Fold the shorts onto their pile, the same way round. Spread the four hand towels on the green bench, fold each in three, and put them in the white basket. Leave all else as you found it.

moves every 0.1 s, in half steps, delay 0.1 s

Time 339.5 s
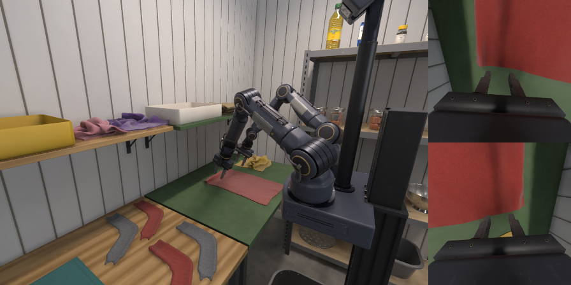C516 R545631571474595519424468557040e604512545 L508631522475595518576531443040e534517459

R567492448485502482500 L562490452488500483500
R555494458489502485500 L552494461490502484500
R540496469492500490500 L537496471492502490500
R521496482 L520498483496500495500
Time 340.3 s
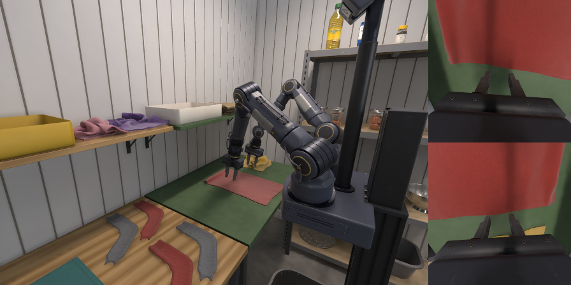C516 R561629559488599508421486560040e612507544 L523629511489599508579514440040e533512454

L501498497
L506504494497500499500e489508498
L519514481494500496500e477518495
L533528468489502493500e463532491
L547536457488504489500e453542484
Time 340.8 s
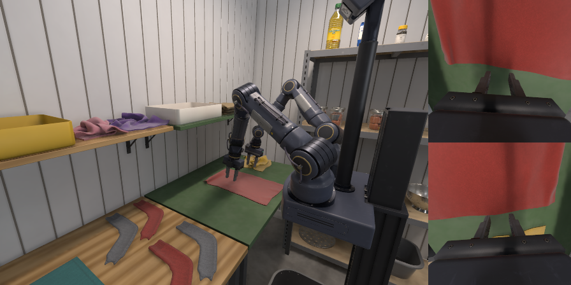C516 R561629559488599508421486560040e611507544 L525631509490599506579511440040e531514453

L554536452487504487500e442554477
L553528457490502491500e438560472
L547516469496502493500e440560467
L538506481501500496500e446556465
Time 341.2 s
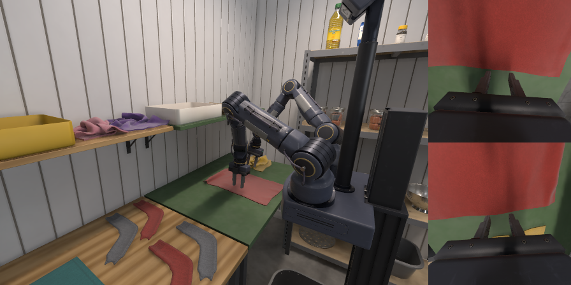C516 R561629559488599508421486560040e612507544 L535638501498600498578501437040e520523449

L524498490503498497500e458548470
L513496496504498499500e471534478
Le485520488
L504498499502500499500
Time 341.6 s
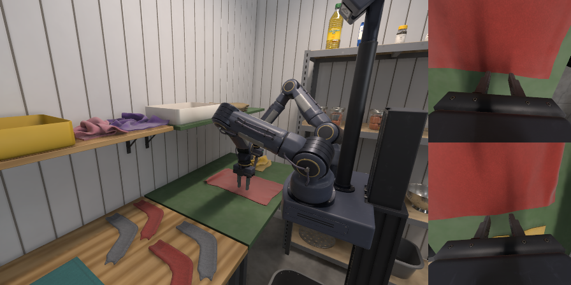C516 R561629559488599508421486560040e611507544 L540638499500600499578500438040e511533443

L502498499
R501498497
hold
R503500497
R509506490499500496500e503510509
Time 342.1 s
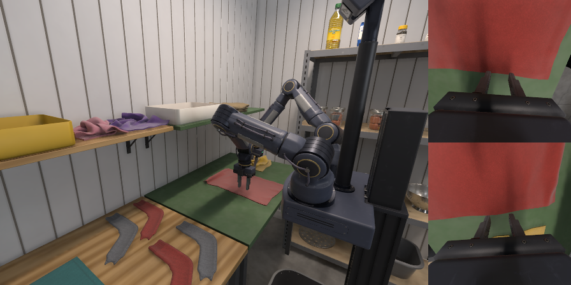C516 R561630559488599508421486560040e612507544 L540638499500600500578500438040e511534442

R524518477495500491500e514520523
R540528463490500489500e524530534
R551530457487498487500e536538543
R553528457490498489500e548546547
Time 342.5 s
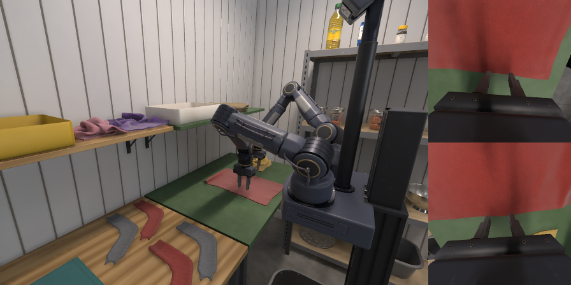C516 R568635553496600502420495560040e616512550 L540638499500600500578500438040e511533442

R552524459492500490500e556552548
R542514469e561550543
R532506481499502498500e558546535
R520502491502504499500e547540526
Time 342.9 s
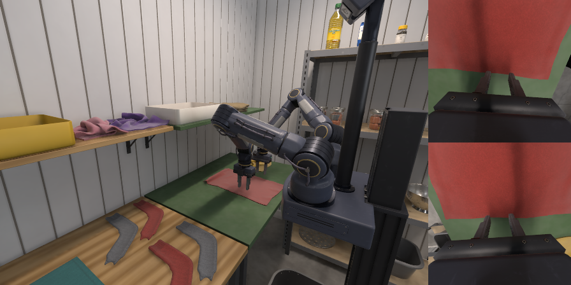C516 R577638547500600499420501561040e625519557 L540638499500600500578500438040e511533442

R513500496503504501500e533528516
Re515514508
hold
R501498497
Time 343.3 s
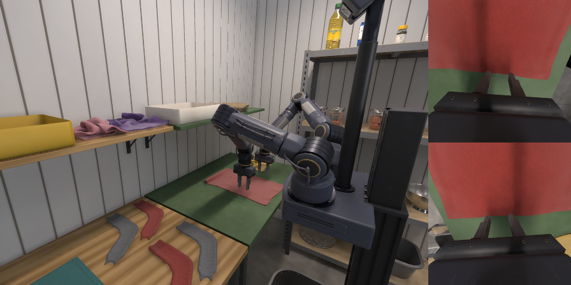C516 R579638547500600500422500562040e633525561 L540638499500600500578500438040e511534442

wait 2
R501506497 L501508497
R501516496 L499518496
R501530496 L499530496500502500500
R501536497502502499500 L499534496
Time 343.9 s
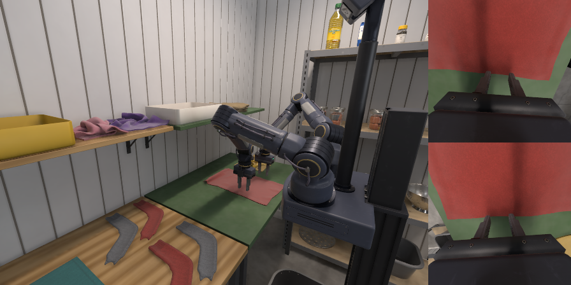C516 R579640547500600500422500562040e633526561 L540640498500600500578500438040e511535443

R501532497 L499532496
R499522498 L499524496
R499510498 L501512497
hold
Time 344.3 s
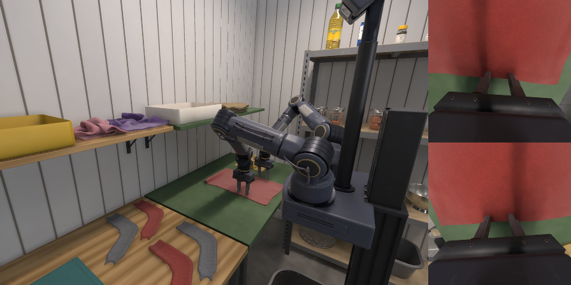C516 R579647546500600500422500563040e629531563 L540647498500600500578500437040e511539445

L499498498
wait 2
R501498497
R501500497 L499500498
R501502497 L501502497
R501504497 L501506497
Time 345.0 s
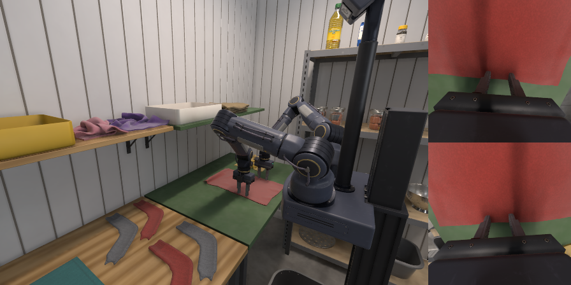C516 R579647546500600500422500563040e629531563 L540647498500600500578500437040e511539445

R501504497 L501506497
R499504498 L499506498
R499504498 L499506498
R499504498500500500497
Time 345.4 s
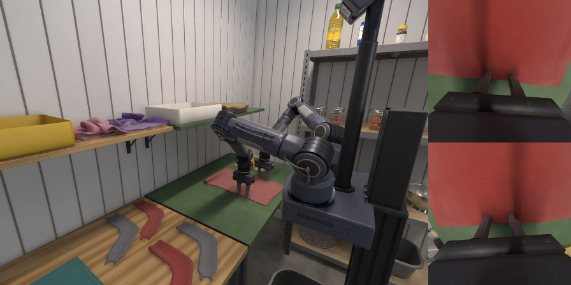C516 R579648546500600500422500563040e629532563 L540648498500600500578500437040e511540445

R501504497500500500490
R501504497500500500497
hold
R501504497500500500490
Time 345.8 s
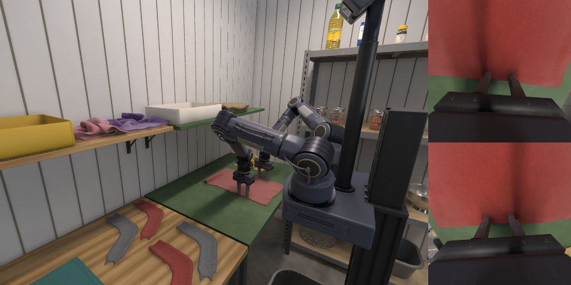C516 R579649546500600500422500563037e629532563 L540648498500600500578500437040e511540445

R501504497500500500509
hold
hold
hold
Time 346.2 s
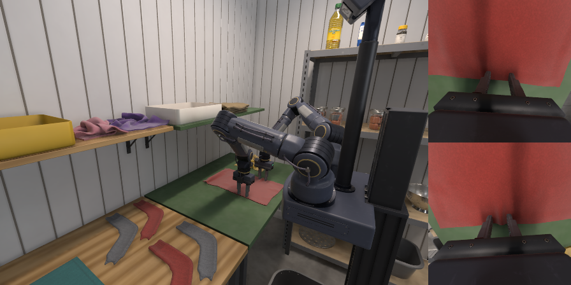C516 R579649546500600500422500563039e629532563 L540648498500600500578500437040e511540445

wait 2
R502504499500502500493 L499504498500500500493
hold
R501504497500500500492
hold
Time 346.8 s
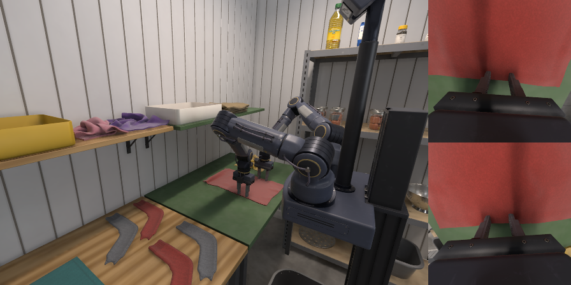C516 R579649546500600500423500563040e629532563 L540648498500600500578500437040e511540445

R501502497500500500504
R502504499
R502504499500500500495 L501506497500502500494
hold
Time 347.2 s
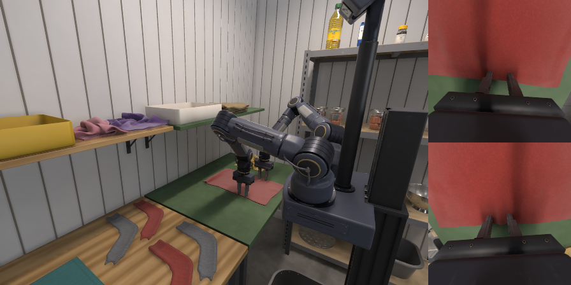C516 R579649546500600500422500563033e629532563 L540648498500600500578500437033e511540445

L501504497
hold
hold
hold
R502504499500500500493 L501504497500500500493
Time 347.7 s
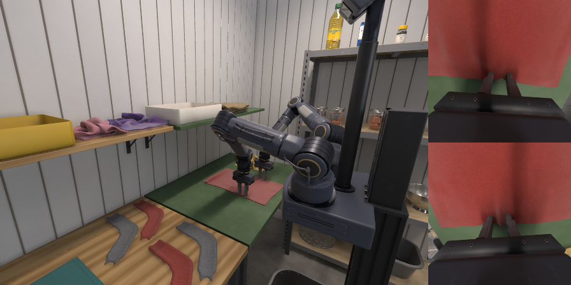C516 R579649546500600500422500563028e629532563 L540648498500600500577500437028e511540445

hold
L501506497
hold
hold
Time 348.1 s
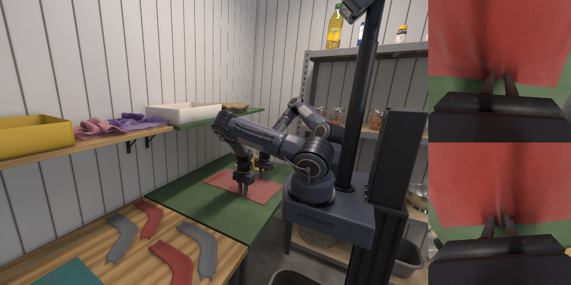C516 R579649546500600500422500563021e629532563 L540649498500600500578500437022e511540445

L503504497
R502504499500500500494 L503504497500500500494
hold
hold
hold
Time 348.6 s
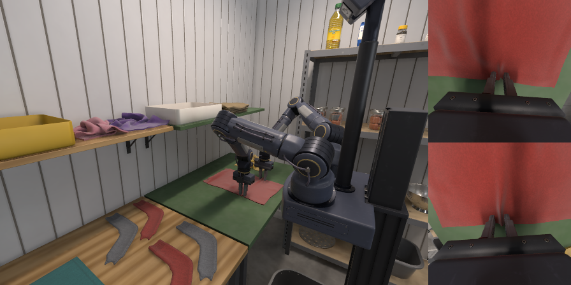C516 R579649546500600500422500563016e629532563 L540648498500600500578500437017e511540446

R501504497502500499494 L501506497500500500493
hold
hold
L501504496
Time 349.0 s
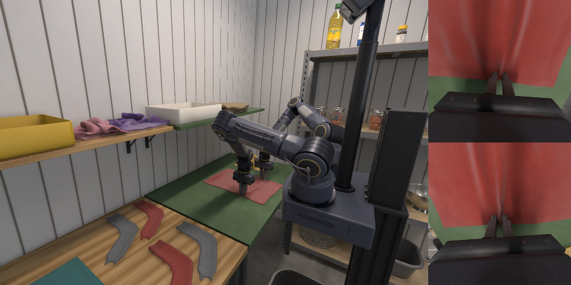C516 R579649546500600501422500563011e628532563 L540648498500600500578500437011e511540446

R502504499500502500495 L501504497500500500496
L499506498500500500504
L499506498
L499504498
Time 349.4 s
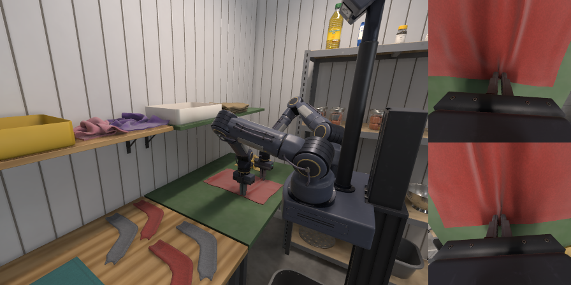C516 R579649546500600501423499563006e628532563 L540648498500600500578500437007e511540446

L499504498500500500490
R503506497
hold
R503504497 L499506498
hold
hold
hold
L499504498
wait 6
L501506497
hold
hold
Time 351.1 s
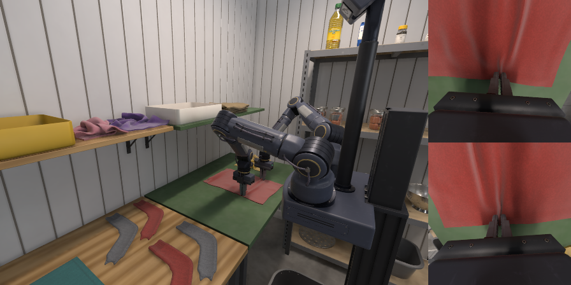C516 R579649546500600501423499563006e628532563 L540648498500600500578500437004e511540446

L499504498
hold
hold
hold
hold
L501506497
hold
hold
L499504498
hold
hold
hold
hold
L501506497
hold
hold
L499504498
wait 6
L501506497
hold
hold
L501504497
hold
hold
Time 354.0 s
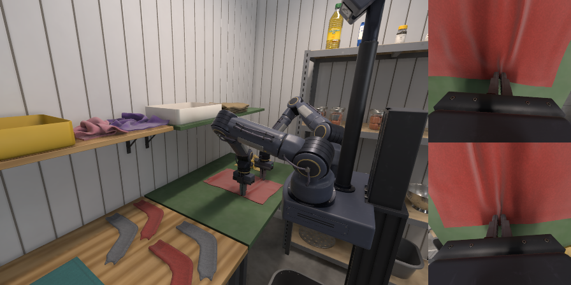C516 R579649546500600501423499563006e628532563 L540648498500600500578500437004e511540446

hold
hold
L499506498
hold
hold
L501504497
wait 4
L499506498
hold
hold
R502492499501500502500 L499494498501500504500
R500480500504500505500 L496480499504500507500
R493462504507500508490 L491462505508500510500
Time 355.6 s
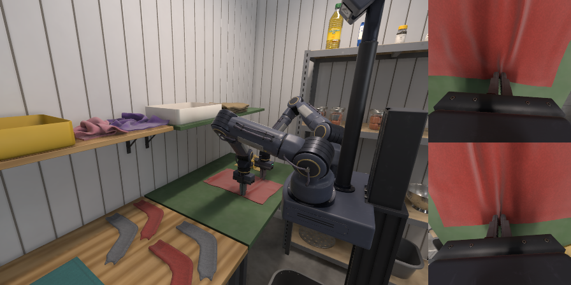C516 R579648547499600501423498563005e629531563 L540648498499600501577501437004e511539446

R488446508508498512500 L488448508510500511500
R483442512509498514500 L483442512511498513500
R480444515511500513500 L480444515511498513500
R477446518511500513500 L477446518511500515500e511462488
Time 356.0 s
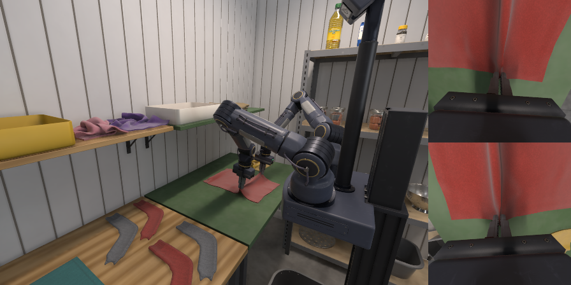C516 R575636549489599508423487562004e633520559 L536636501489599508577514438004e514528443

R473448520511500515500 L473450520512500517500
R470452523512500517500e516476486 L470452523514500516500
R467454526514500516500e513480489 L467456526513500514500
R463456529513500514500 L463458527511500515500
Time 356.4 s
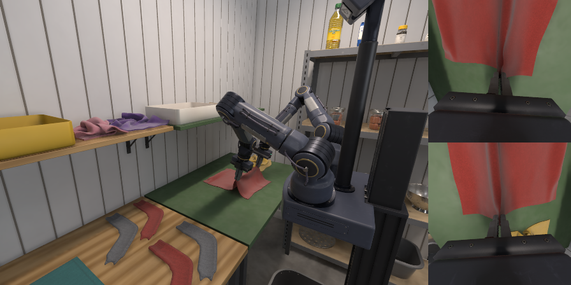C516 R569626554479596516425473561004e636514555 L530626506478596517575528440004e516521441

R462458530513500514500 L461458528512500517500
R463458527514500516500 L463458527515500518500
R465456527515500518500 L465456529517500518500
R465454527515500518500 L465454527514500516500
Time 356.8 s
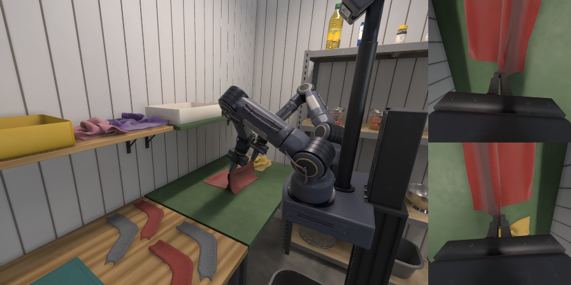C516 R561617561468591525429460557004e637510553 L522617513467591526571542443004e519516440

R467454526511500515500 L466454524511500515500
R475460519511500513500 L476462517508500512500
R483470512510500511500 L485472511508500510500e503494495
R493484504 L491484505506500506500
